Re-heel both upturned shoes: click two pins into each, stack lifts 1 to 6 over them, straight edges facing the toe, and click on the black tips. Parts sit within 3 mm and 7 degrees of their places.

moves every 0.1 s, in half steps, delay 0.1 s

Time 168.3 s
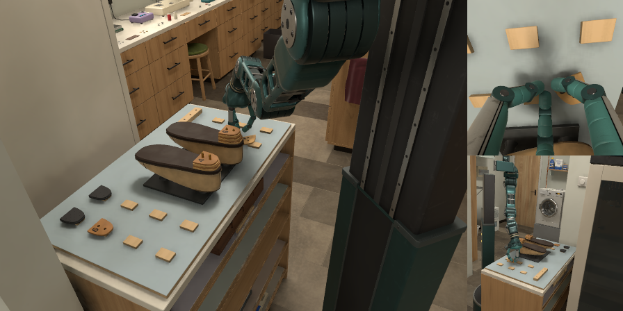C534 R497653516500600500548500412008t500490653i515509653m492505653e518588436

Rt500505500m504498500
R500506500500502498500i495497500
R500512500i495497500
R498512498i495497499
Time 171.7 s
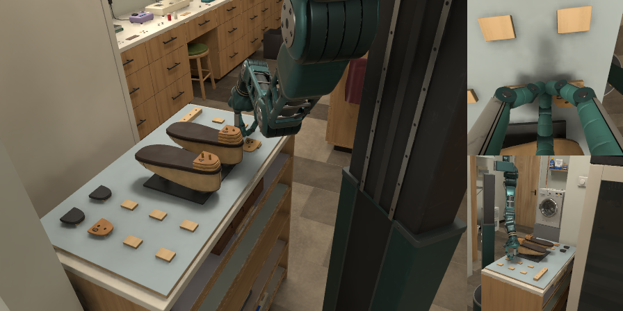C534 R502652510500600500547500412000t500492652i507504652m493504652e520596429

hold
hold
R500496488493500507500t500503498
R500492472486500514500
R501494456479500519500
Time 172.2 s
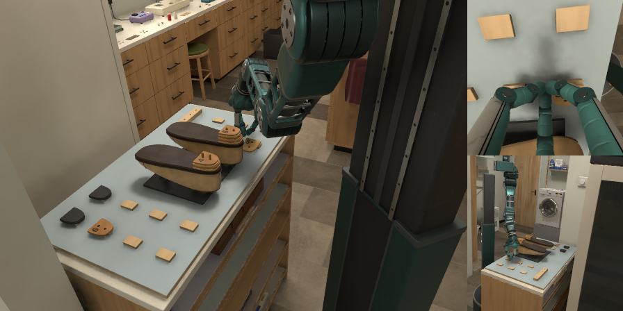C534 R502652509499600498547499412000t500492652i507504652m493504652e521596429

R500498447477498521500
R501502441477500521500
R500504443479500519500
R501508454484500514500
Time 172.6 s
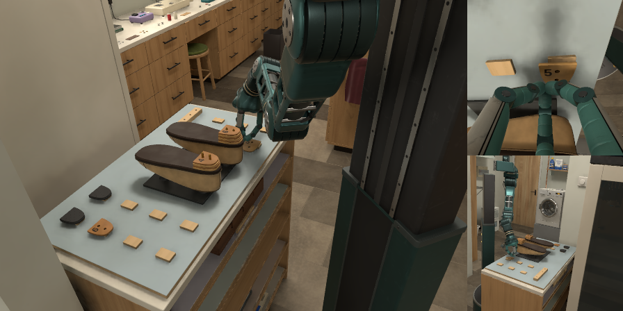C534 R501651498484597483548493412000t500492652i507504652m493504652e524598426

R499514465489500508500
R499520482
R501522492498500502500
R500520500
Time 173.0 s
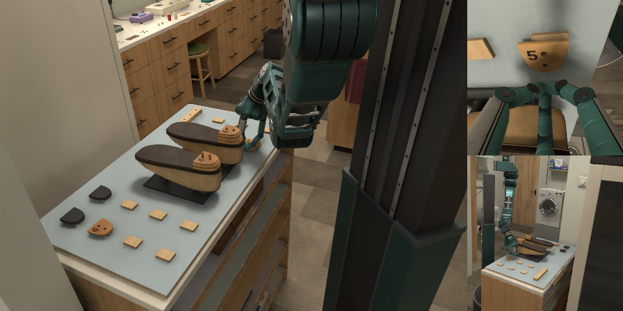C534 R501654490477594475548489413000t500492652i507504652m493504652e526601423

R500518500
R501510504
R503504507
R505500509
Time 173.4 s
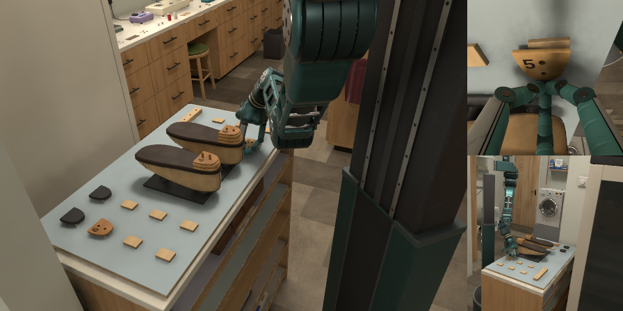C534 R501658490477594475548488413000t500492652i507504652m493504652e526601423

R505500509
R505500509
R505500509t500515492i483490489m518490488
R503500507t500520488i478487483m524486482
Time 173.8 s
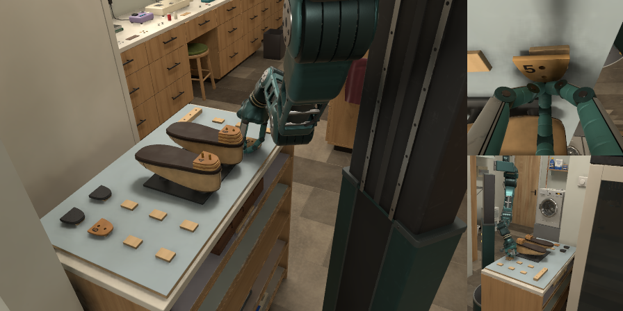C534 R502658492477594475548489413000t500492652i507504652m493504652e527599425

Rt500521487i476486481m526485480
R499500496t500524484i473484477m529483475
R497496492t500528481i469482472m533481470
R497490492t500531478i466480467m536479464
